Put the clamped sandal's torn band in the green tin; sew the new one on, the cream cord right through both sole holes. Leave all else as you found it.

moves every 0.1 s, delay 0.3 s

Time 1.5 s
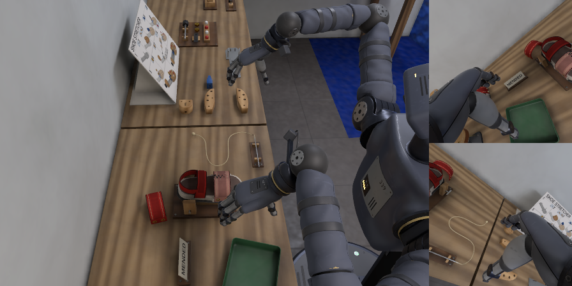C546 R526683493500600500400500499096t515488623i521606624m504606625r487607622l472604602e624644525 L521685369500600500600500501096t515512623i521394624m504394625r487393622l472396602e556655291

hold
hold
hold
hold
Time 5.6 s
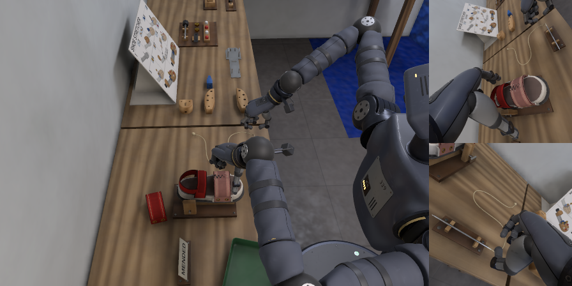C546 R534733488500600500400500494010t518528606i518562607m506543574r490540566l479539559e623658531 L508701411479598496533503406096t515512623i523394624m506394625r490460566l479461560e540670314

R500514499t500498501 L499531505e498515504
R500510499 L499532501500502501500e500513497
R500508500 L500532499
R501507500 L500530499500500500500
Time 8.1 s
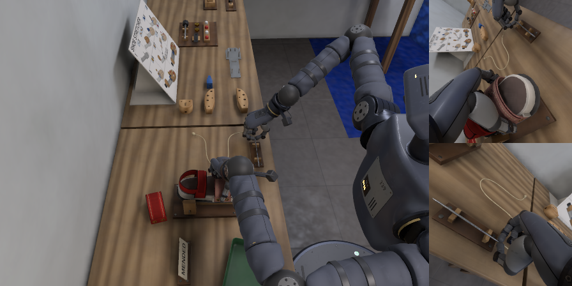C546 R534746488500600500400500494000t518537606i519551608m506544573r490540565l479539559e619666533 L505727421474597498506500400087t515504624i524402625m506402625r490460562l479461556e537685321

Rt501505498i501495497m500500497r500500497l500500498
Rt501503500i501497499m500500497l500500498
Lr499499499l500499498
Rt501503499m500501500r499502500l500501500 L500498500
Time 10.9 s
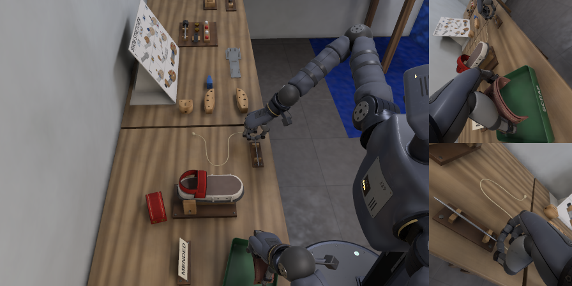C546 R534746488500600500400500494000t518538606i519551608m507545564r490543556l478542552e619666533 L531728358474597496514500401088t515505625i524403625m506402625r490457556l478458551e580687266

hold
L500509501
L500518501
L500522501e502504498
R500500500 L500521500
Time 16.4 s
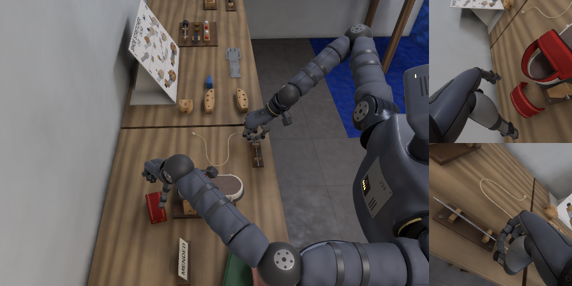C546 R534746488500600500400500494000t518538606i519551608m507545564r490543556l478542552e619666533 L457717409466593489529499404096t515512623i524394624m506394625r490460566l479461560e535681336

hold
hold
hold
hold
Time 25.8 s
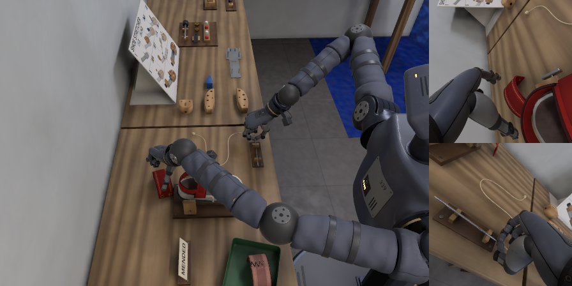C546 R534746488500600500400500494000t518538606i519551608m507545563r490543556l478542551e619666533 L456727432464592487532500405096t515512623i524394624m506394625r490460566l479461560e538684361

L500522499
L500516500
L500508500
hold
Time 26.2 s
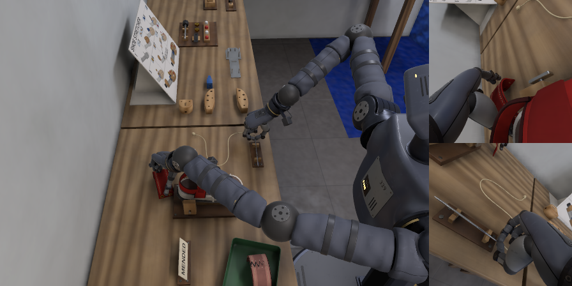C546 R534746488500600500400500494000t518538606i519551608m507545563r490543556l478542551e619666533 L456739434464592487532500405096t515512623i524394624m506394625r490460566l479461560e539689365

hold
hold
hold
hold
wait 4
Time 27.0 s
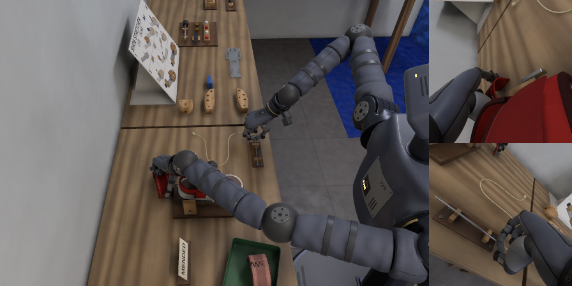C546 R534746488500600500400500494000t518538606i519551608m507545563r490543556l478542551e619666533 L456741434463592487532500405096t515512623i524394624m506394625r490460566l479461560e540692366

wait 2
Lt500492501i500506501m500503500
Lt500490501i500509501m500505500
Lt500492501i500508501m500505500
Lt500498500i500501500m500505500
Lm500505500
Lm500505500
Lt500494501i500504501m500501500
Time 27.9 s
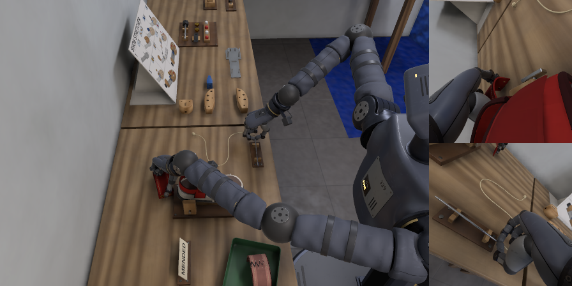C546 R534746488500600500400500494000t518538606i519551608m507545563r490543556l478542551e619666533 L456741434463592487532500405091t515505624i524401625m506398625r490460566l479461560e540692366

Lt500487502i499507501m500503500r500500498l500500498
Lt500481502i499509502m500506501r500500497
Lt500481502m500508501r500500497l501500497
Li500510501r500500497
Lr500500497l501499498
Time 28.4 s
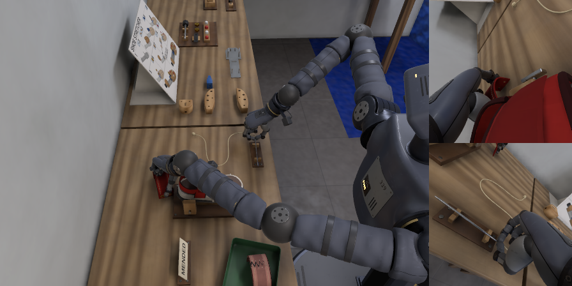C546 R534746488500600500400500494000t518538606i519551608m507545563r490543556l478542551e619666533 L456741434463592487532500405089t515504624i524401625m506401625r490460566l479461559e540692366

Lt501482501m500508500r500500497l500500498
hold
Li499509502r500500497l500500498
L500499500
L500490500r500499498l500499498
L500478500
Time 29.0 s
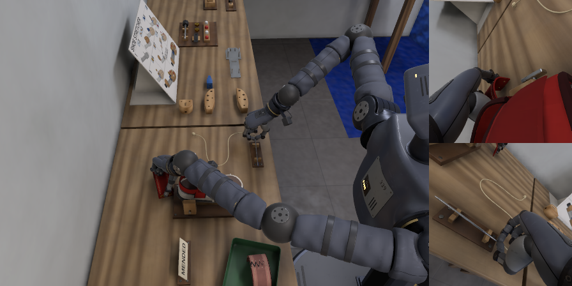C546 R534746488500600500400500494000t518538606i519551608m507545563r490543556l478542551e619666533 L456741434463592487532500405087t515503624i524402625m506401626r490460560l479461555e540692366

L503466499500499500500
Rt501506497i502492493 L505457498r499499499l500499499
L508450497500500500500e495472486
L511446496e496468483
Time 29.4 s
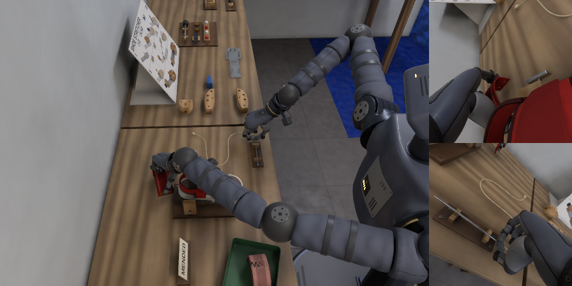C546 R534746488500600500400500494000t518538606i519551608m507545563r490543556l478542551e619666533 L457737434463592487532500405087t515503624i524401625m506401625r491459558l479460553e539690365

L520449493500503500500r500499499l500499499e495469472
L532457489500505500500e494475461
R500500500501500500500 L543472485500507500500e495484451
L551488483500509500500e497493448
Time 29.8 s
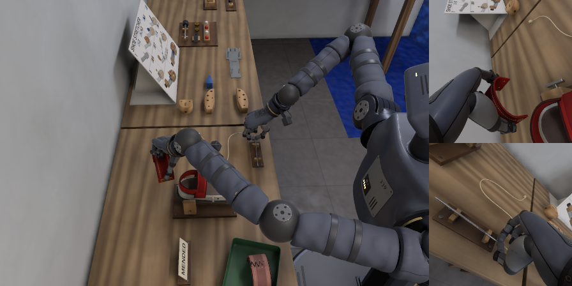C546 R534746488500600500400500494000t518538606i519551608m507545563r490543556l478542551e619666533 L460717433463592487533500406087t515503624i524401625m506401625r490459557l478459552e537678359

L555497482500511500500e499498451
R500500500 L556501482500511499500e502499455
L554503483500510499500
L550507484500509499500
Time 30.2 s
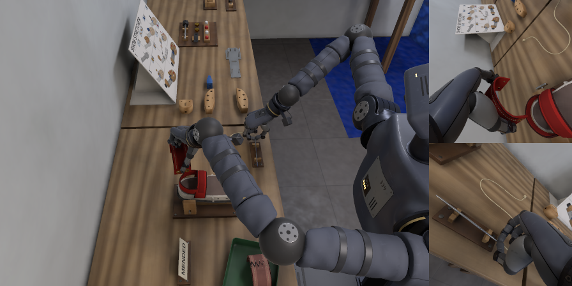C546 R534746488500600500400500494000t518538606i519551608m507545563r490543556l478542551e619666533 L477704428461592491523500403087t515503624i524401625m506401625r490458556l478458551e536671340

L536519489500507499500
L519530494500504499500
L507532498500502499500
L502527500
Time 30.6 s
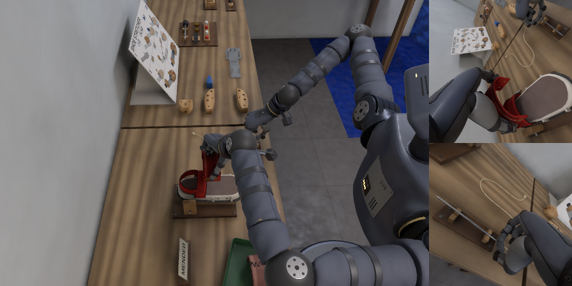C546 R534746488500600500400500494000t518538606i519551608m507545563r490543556l478542551e619666533 L500705422460591497509501400087t515503624i524401625m506401625r490458556l478458551e537671323

L501516500
hold
hold
L500505500500500499500e500500500
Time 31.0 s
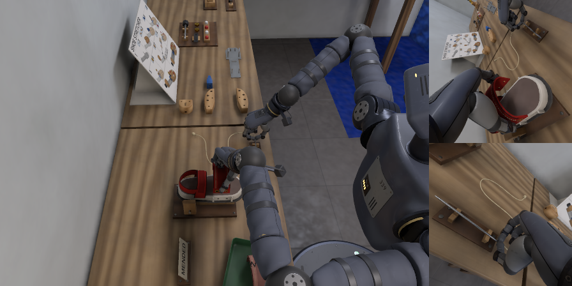C546 R534746488500600500400500494000t518538606i519551608m507545563r490543556l478542551e619666533 L505717420460592499505501400087t515503624i524401625m506401625r490458556l478458551e538678319

L501510500500499498500e500501500
L501511500
L501510500
L500509500
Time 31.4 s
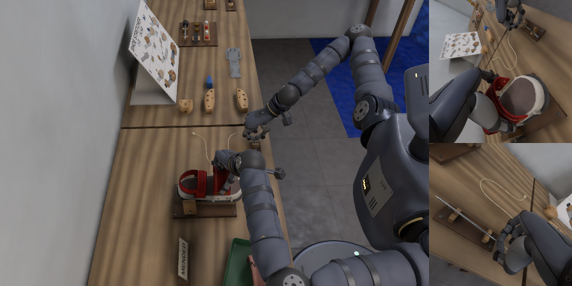C546 R534746488500600500400500494000t518538606i519551608m507545563r490543556l478542551e619666533 L505718420460592499505501400087t515503624i524401625m506401625r490458556l478458551e538679319

L500510500
L499509500
L500508500
L500505500
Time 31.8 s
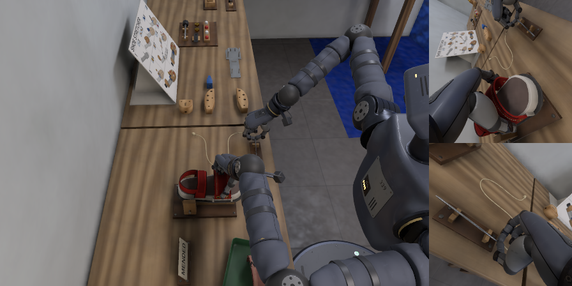C546 R534746488500600500400500494000t518538606i519551608m507545563r490543556l478542551e619666533 L505724421462592498506501400087t515503624i524401625m506401625r490458556l478458551e537681319

hold
hold
R500495500 L500501500t501491501i500505501m500504500
R500488499 Lt501500500i500501500m500501500
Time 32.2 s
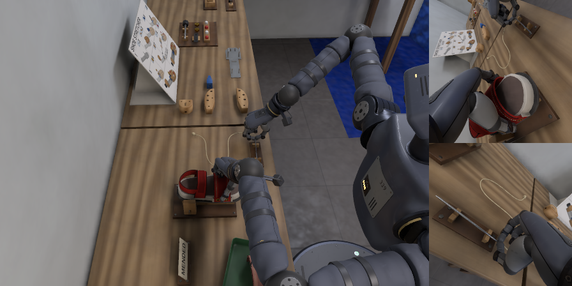C546 R534746488500600500400500494000t518538606i519551608m507545563r490543556l478542551e619666533 L505727421462592498506501400087t515503624i524401625m506401625r490458556l478458551e537682319

R499478499 Lt500501500i500498500m500498500
R497472498500500501500 L500499499t500502500i500497500m500497500
R489470494500500503500 L500490499t500503500i500497500m500496500
R479472488500500506500 L500477500t500507499i500495499m500495500r500501502l500501501
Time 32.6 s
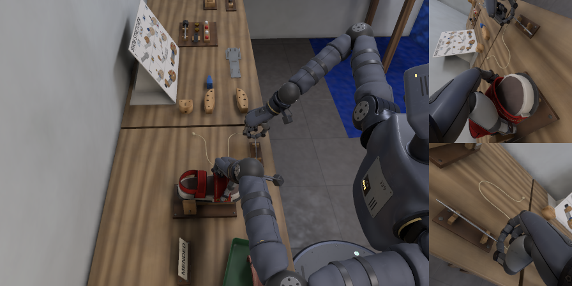C546 R534743488500600500400500494000t518538606i519551608m507545563r490543556l478542551e620665532 L505727421462592498506501400089t515504624i524401625m506401625r490458556l478458551e537682319

R470475483499500509500 L500465500r500503503l501502504
R464478481499500510500 L500459499500499500500i500498500r500501506l500501503
R462480480500500511500 L501461488501493499500t501500500r500500504l501502505
R463481479500500511500 L501467475503486497500r500500503l500500503e508478478
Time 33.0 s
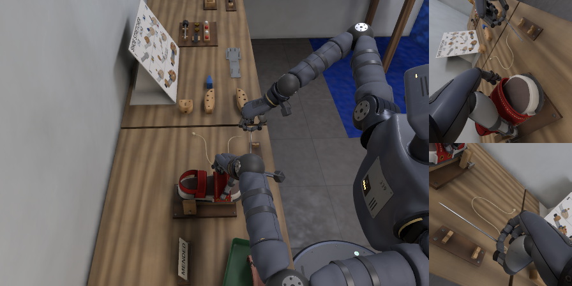C546 R528730484494600500400494494000t518538606i519551607m507545563r490543556l478542551e620665532 L505720420462592498506501400096t514511623i524394624m506395625r490459557l478458552e537680319

R470483482500500509500 L502478461504480496500r500500502l500500503e511485469
R478487485500500507500 L503488453505476495500r500500502l500500502e514492463
R488494492 L504494450505474495500r500500502
L503494450505473495500r500500502
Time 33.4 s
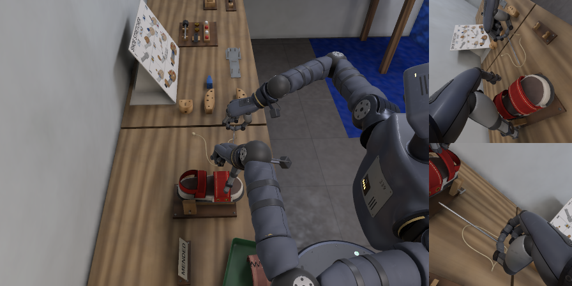C546 R512722475479598499402479494000t518538606i519551607m507545563r490543556l478542551e606693533 L506705413464593496520503402096t515512623i524395625m506394625r490460562l478460557e539671315

R500500500 L503494451505473494500r500500502l501500501
R501500500500500501500 L503493451505473494500
L503493450505473494500l500501501e522496469
L503494450505473495500e524494470
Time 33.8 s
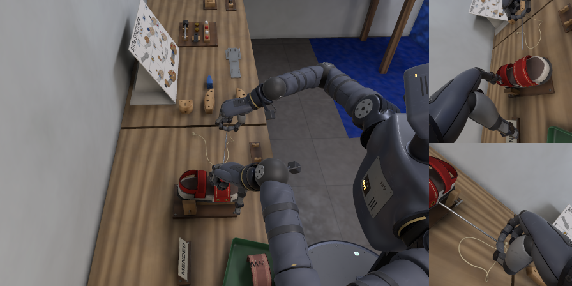C546 R507719473475597499403475494000t518538606i519551607m507545563r490543556l478542551e598702530 L508702392474596492555508417096t515512623i524395625m506394625r490460565l478460559e546669299

L503494450505474495500
L503493450505474494500
L503493450505473494500
L503494451505473494500
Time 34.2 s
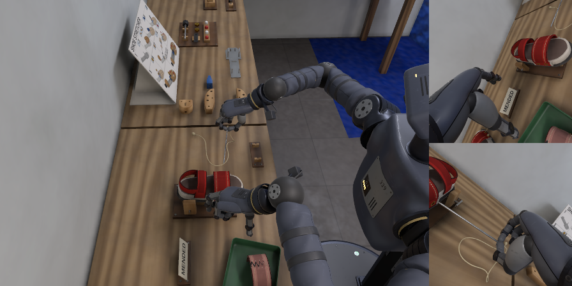C546 R507719472474597499404474494000t518538606i519551607m507545563r490543556l478542551e599702530 L510700371485598492584509446096t515512623i524395625m506394625r490460566l478461560e556668285

L503494453504475495500
L503495457504478495500
L502496468503483496500
L501497479501489498500
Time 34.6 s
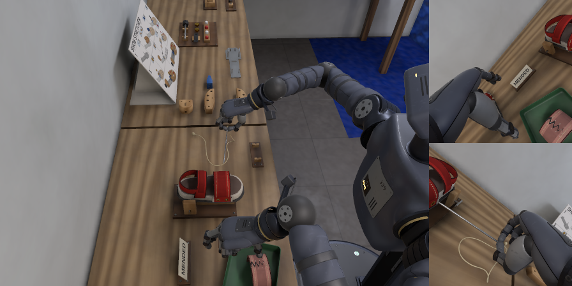C546 R507719473474597499404474494000t518538606i519551607m507545563r490543556l478542551e599702530 L513697350495600497598504483096t515512623i524395625m506394625r490460566l478461560e567669275

L501499490500495499500
L500500497
L500500500
hold
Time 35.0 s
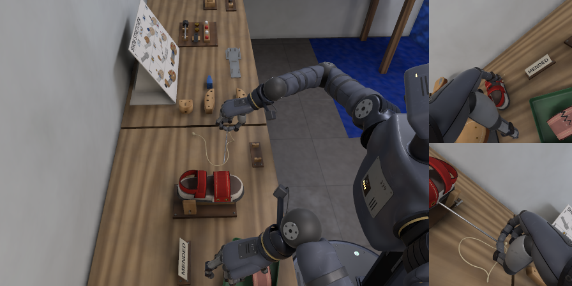C546 R507719472474597499404474494000t518538606i519551607m507545563r490543556l478542551e599702530 L514695337500600500600500505096t515512623i524395625m506394625r490460566l478461560e575670270

L500500500500500500500
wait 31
Rt499506498
hold
hold
hold
hold
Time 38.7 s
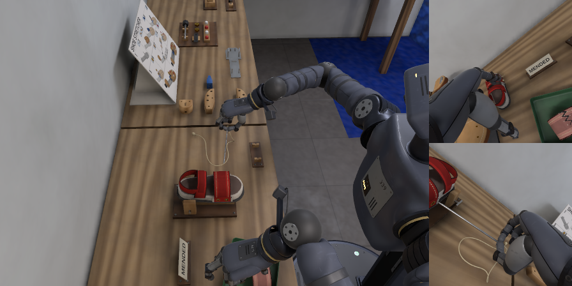C546 R507719473474597499404474494000t518538606i519551607m507545563r490543556l478542551e599702530 L514695337500600500600500505096t515512623i524395625m506394625r490460566l478461560e575670269

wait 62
R493509499498498500500
R485518498496495499500
R480524498495493499500
R480524498494493500500
R485520496495495500500
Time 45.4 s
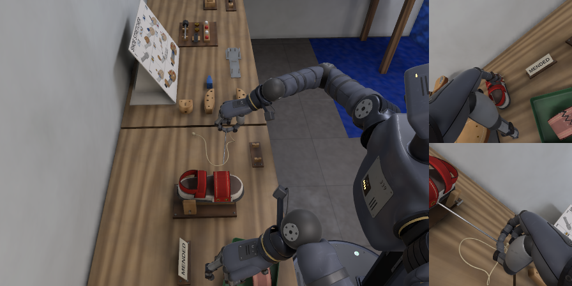C546 R506722472474597497404474493000t518538606i519551608m507545563r490543556l478542551e599703530 L514695337500600500600500505096t515512623i524395625m506394625r490460566l478461560e575670269

R490513494497496500500
R495507492
R498502491
R500500490
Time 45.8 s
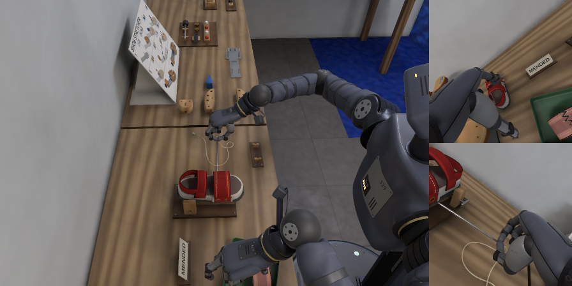C546 R498731470476596487404475486000t518538606i519551608m507545563r490543556l478542551e596709527 L514695337500600500600500505096t515512623i524395625m506394625r490460566l478461560e575670269

R501499491
R501499494
R500500498
hold
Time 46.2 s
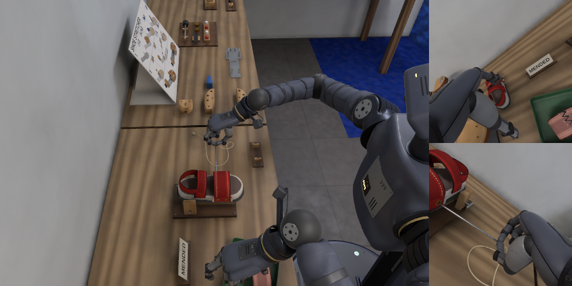C546 R498732466476596486405474485000t518538606i519551608m507545563r490543556l478542551e594712525 L514695337500600500600500505096t515512623i524395625m506394625r490460566l478461560e575670269

hold
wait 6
Rt498506497
hold
hold
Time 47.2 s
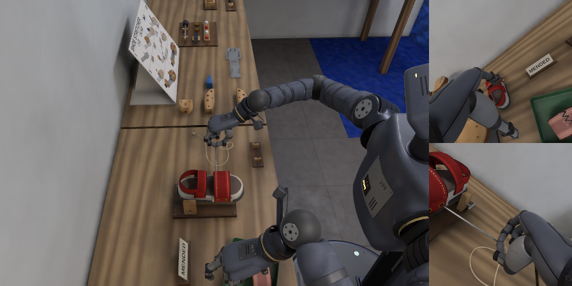C546 R498732465476596486405474485000t518538606i519551608m507545563r490543556l478542551e593713525 L514695337500600500600500505096t515512623i524395625m506394625r490460566l478461560e575670269

hold
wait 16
R501500489
R501500477500500501500
R501500470
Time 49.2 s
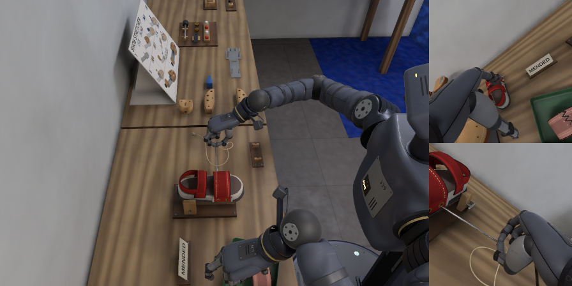C546 R498732465476596486405474485000t518538606i519551608m507545563r490543556l478542551e593713525 L514695337500600500600500505096t515512623i524395625m506394625r490460566l478461560e575670269

R501500469
R502501469
R501500469
R501500469
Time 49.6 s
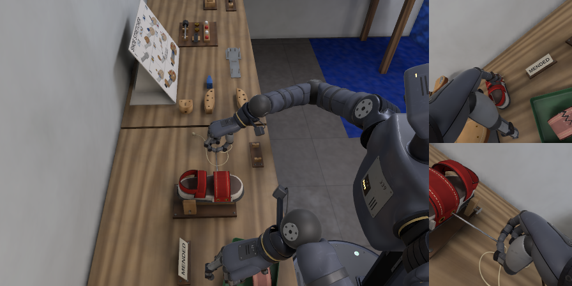C546 R498732458475596486405473485000t518538606i519551608m507545563r490543556l478542551e589717521 L514695337500600500600500505096t515512623i524395625m506394625r490460566l478461560e575670269

R501500469
R501501474
R501500480
R501500489
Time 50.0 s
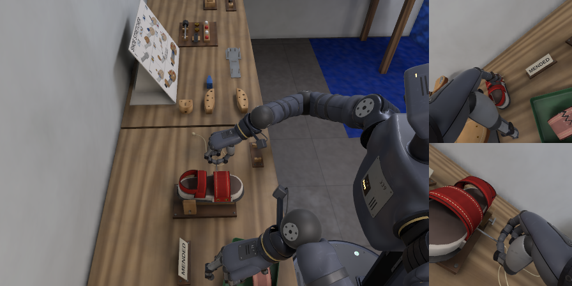C546 R499732444475596486405473485000t518538606i519551608m507545563r490543556l478542551e581723514 L514695337500600500600500505096t515512623i524395625m506394625r490460566l478461560e575670269

hold
hold
hold
hold
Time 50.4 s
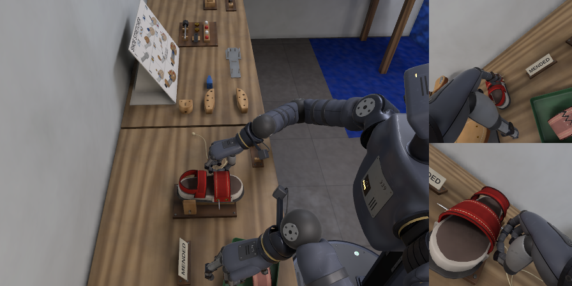C546 R500732436475596487405474485000t518538606i519551608m507545563r490543556l478542551e575727507 L514695337500600500600500505096t515512623i524395625m506394625r490460566l478461560e575670269

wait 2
R500500500
hold
Rt499505498i501493496
Rt500502499i501497498
Rt500499500i500501500
Rt500498500i500502500
Rt500496500i499504500
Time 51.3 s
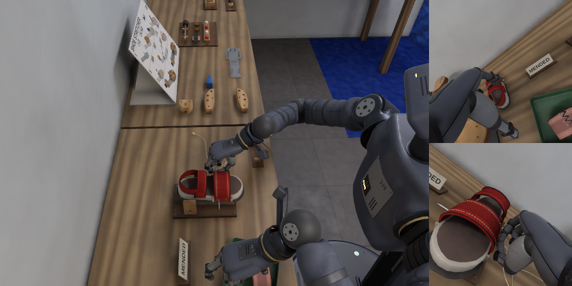C546 R499732436475596486405474485000t518538606i519551608m507545563r490543556l478542551e575727507 L514695337500600500600500505096t515512623i524395625m506394625r490460566l478461560e575670269

Rt500494500i499508500m500500502r500499501l500499501
Rt500494500i499510500m500499506r500500503
Rt500497500m500498507r500499504l501498505
Rm500499507r500497505l500499503
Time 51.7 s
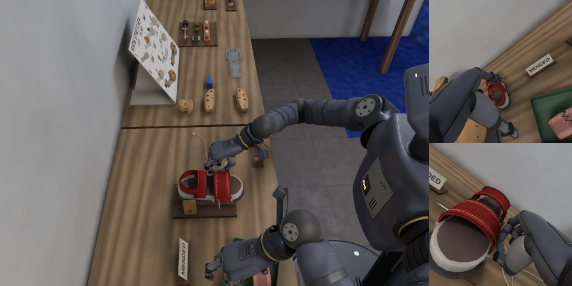C546 R499732436475596486405474485000t518536606i519553608m507545563r490543556l478542551e575727507 L514695337500600500600500505096t515512623i524395625m506394625r490460566l478461560e575670269

Rm500500505r500497504l501499506
Rm500501504r500498504
Rr500500502l501499504
Rr500500502
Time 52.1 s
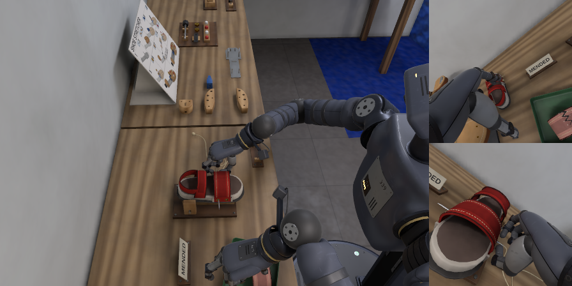C546 R499732436475596486405473485007t518531606i518563608m507543570r490541561l478540555e575727507 L514695337500600500600500505096t515512623i524395625m506394625r490460566l478461560e575670269

Rr500501501l500500501
R500499500r500501501
R502491502r500501501
R505482504500499501500
R506480504502497504500
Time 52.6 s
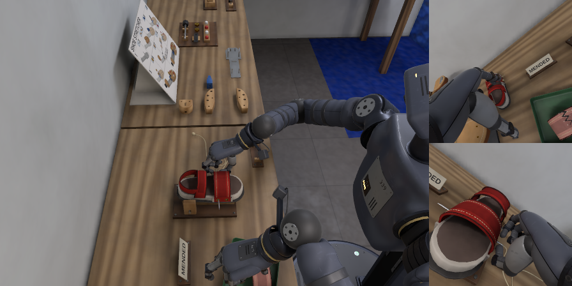C546 R499732436475596486405473485007t518531606i518563608m507544574r490540565l479539560e575727507 L514695337500600500600500505096t515512623i524395625m506394625r490460566l478461560e575670269

R505484502506494509500
R505487500509490514500
R505487498512487519500e515491515
R506485497515483524500
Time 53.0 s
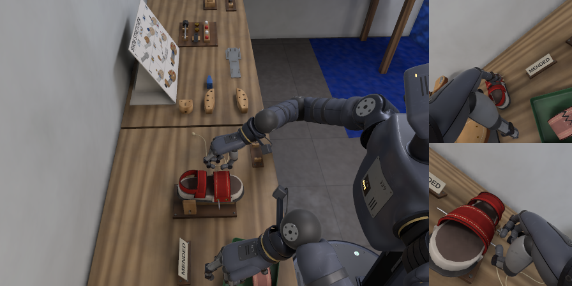C546 R501728437474596486405472484007t518531606i518563608m507544574r490540566l479539560e575724509 L514695337500600500600500505096t515512623i524395625m506394625r490460566l478461560e575670269

R507484497517480527500
R507484493520476523500
R505485487524473517500
R503487482526471510500
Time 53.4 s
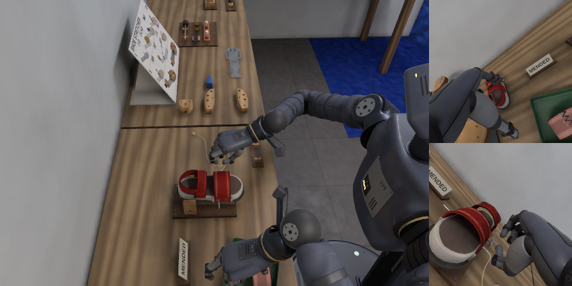C546 R502720437450586495422452460007t518531606i518563608m507544574r490540566l479539560e581721515 L514695337500600500600500505096t515512623i524395625m506394625r490460566l478461560e575670269

R502489479528470504500
R502489478529470501500
R502489478530470500500
R502492477530469500500
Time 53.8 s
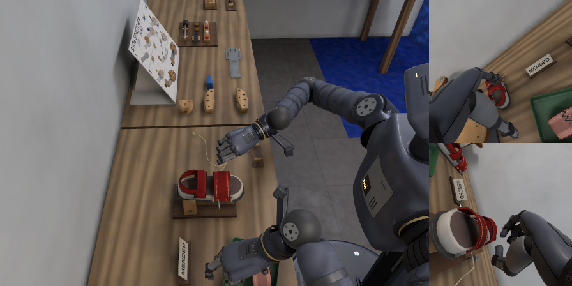C546 R504714433430571497454452425007t518531606i518563608m507544574r490540566l479539560e583711521 L514695337500600500600500505096t515512623i524395625m506394625r490460566l478461560e575670269

R501497476530469500500
R501503476530470500500
R501507476530470501500
R500509476530470501500
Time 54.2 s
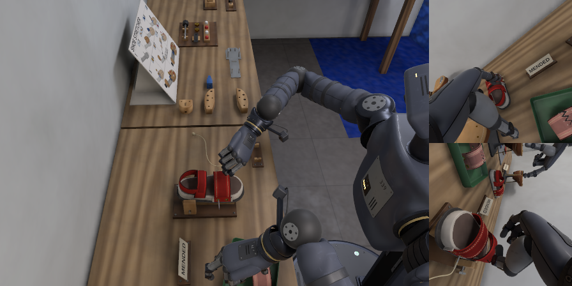C546 R505709422429570496500495400007t518531606i518563608m507544574r490540566l479539560e569698517 L514695337500600500600500506096t515512623i524395625m506394625r490460566l478461560e575670269

R500510476530470500500
R500512477531471500500
R500515480531472500500
R500521486531476499500
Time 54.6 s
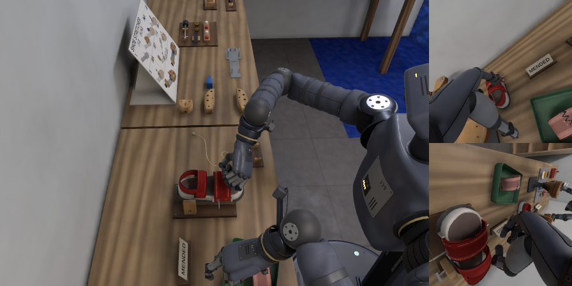C546 R505712412429570496542538417007t518531606i518563608m507544574r490540566l479539560e552691502 L514695337500600500600500505096t515512623i524395625m506394625r490460566l478461560e575670269

R499526492531481498500
R499526495527486498500
R499522497521490499500
R498516499515493500500
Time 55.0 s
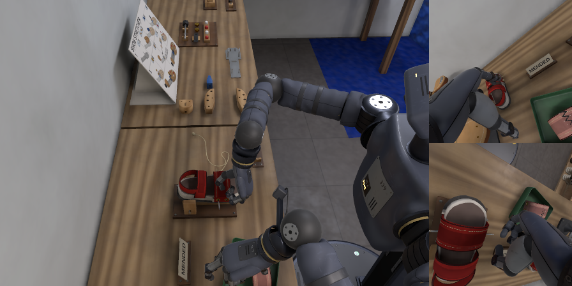C546 R505719404430571500567566465007t518531606i518563608m507544574r490540566l479539560e541684483 L514695337500600500600500506096t515512623i524395625m506394625r490460566l478461560e575670269

R497512500510495500500
R495510501
R494509501501499499500
R492509502
